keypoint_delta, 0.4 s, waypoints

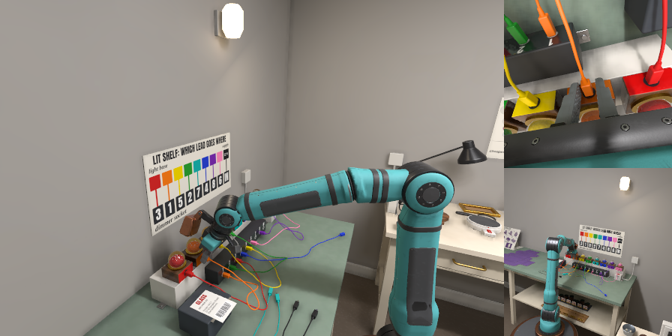R -156 570 789, -39 90 20, -44 1 -90, 23. Camera 681, 0 29 96, 100 -1 0

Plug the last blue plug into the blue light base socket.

R533477501504501504501501506
